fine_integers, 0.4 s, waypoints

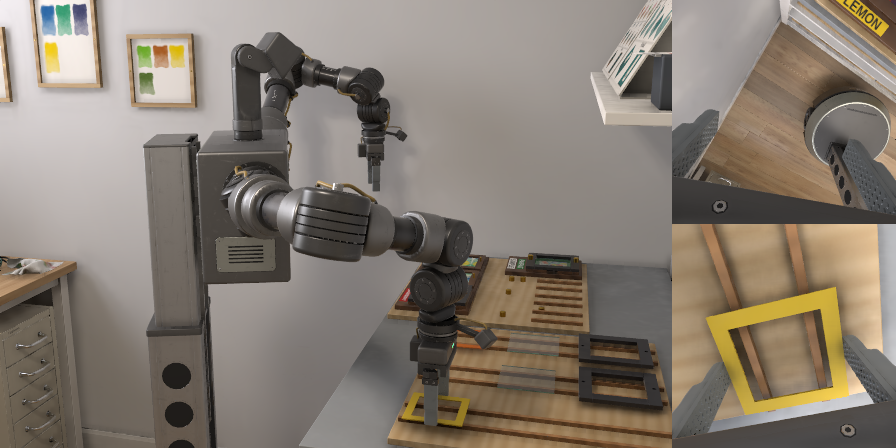R 375 -483 38, 0 0 -100, -36 -93 0, 99. L 377 514 231, 0 0 -100, 0 -100 0, 110. Base. Camera 135 -1702 650, 6 97 -23, 100 -6 -1
37451,-48334,3842,30891,-5682,16,9916,37668,51426,23066,-31414,1,6,11000,0,0,0

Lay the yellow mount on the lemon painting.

42201,-44252,8023,30395,-8033,76,9500,37639,51456,23065,-31417,1,-1,11000,0,0,-2
